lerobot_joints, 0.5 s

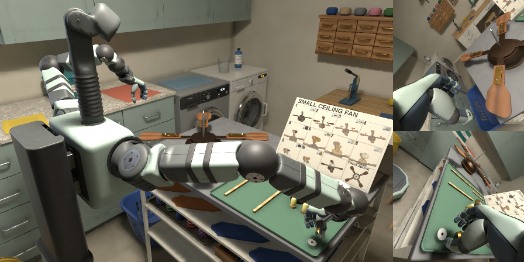R joints 132 60 -11 62 -19 -64 -97, 442 -534 67, 0 0 -100, 51 86 0, 35, tips 12 15 104, 18 63 105, 3 63 105, -11 63 102. L joints 170 62 44 123 79 -9 -28, 426 329 283, 0 0 -100, -99 -17 0, 48, tips 13 -9 104, 17 -70 106, 4 -70 105, -10 -71 103. Torso joints 727. Base. Camera -279 -783 712, 63 66 -42, 72 -69 -1
{"right_j1.pos": 132.5, "right_j2.pos": 60.1, "right_j3.pos": -11.5, "right_j4.pos": 62.3, "right_j5.pos": -19.2, "right_j6.pos": -64.1, "right_j7.pos": -97.2, "right_grip.pos": 44, "right_thumb_x.pos": 12.3, "right_thumb_y.pos": 15.3, "right_thumb_z.pos": 104.1, "right_index_x.pos": 18.1, "right_index_y.pos": 62.8, "right_index_z.pos": 105.1, "right_middle_x.pos": 3.2, "right_middle_y.pos": 63.3, "right_middle_z.pos": 104.8, "right_ring_x.pos": -10.6, "right_ring_y.pos": 63.4, "right_ring_z.pos": 102.1, "left_j1.pos": 170.0, "left_j2.pos": 61.8, "left_j3.pos": 43.6, "left_j4.pos": 123.0, "left_j5.pos": 78.6, "left_j6.pos": -8.7, "left_j7.pos": -28.2, "left_grip.pos": 60, "left_thumb_x.pos": 12.7, "left_thumb_y.pos": -9.1, "left_thumb_z.pos": 104.3, "left_index_x.pos": 17.3, "left_index_y.pos": -69.9, "left_index_z.pos": 105.6, "left_middle_x.pos": 3.5, "left_middle_y.pos": -69.5, "left_middle_z.pos": 105.2, "left_ring_x.pos": -10.5, "left_ring_y.pos": -70.6, "left_ring_z.pos": 102.6, "t1.pos": 726.8, "forward.pos": 0.0, "left.pos": 0.0, "turn_left.pos": 0.0}

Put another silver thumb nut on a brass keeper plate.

{"right_j1.pos": 127.7, "right_j2.pos": 60.7, "right_j3.pos": -8.3, "right_j4.pos": 61.2, "right_j5.pos": -19.8, "right_j6.pos": -62.7, "right_j7.pos": -97.6, "right_grip.pos": 43, "right_thumb_x.pos": 12.5, "right_thumb_y.pos": 15.6, "right_thumb_z.pos": 104.1, "right_index_x.pos": 18.2, "right_index_y.pos": 62.5, "right_index_z.pos": 105.1, "right_middle_x.pos": 3.5, "right_middle_y.pos": 63.3, "right_middle_z.pos": 104.6, "right_ring_x.pos": -10.6, "right_ring_y.pos": 62.7, "right_ring_z.pos": 102.0, "left_j1.pos": 169.9, "left_j2.pos": 61.8, "left_j3.pos": 43.6, "left_j4.pos": 122.9, "left_j5.pos": 78.6, "left_j6.pos": -8.6, "left_j7.pos": -28.2, "left_grip.pos": 60, "left_thumb_x.pos": 12.6, "left_thumb_y.pos": -8.8, "left_thumb_z.pos": 104.1, "left_index_x.pos": 17.9, "left_index_y.pos": -70.3, "left_index_z.pos": 104.8, "left_middle_x.pos": 3.3, "left_middle_y.pos": -70.0, "left_middle_z.pos": 105.7, "left_ring_x.pos": -10.4, "left_ring_y.pos": -70.7, "left_ring_z.pos": 102.6, "t1.pos": 726.8, "forward.pos": 0.2, "left.pos": 0.2, "turn_left.pos": 0.0}
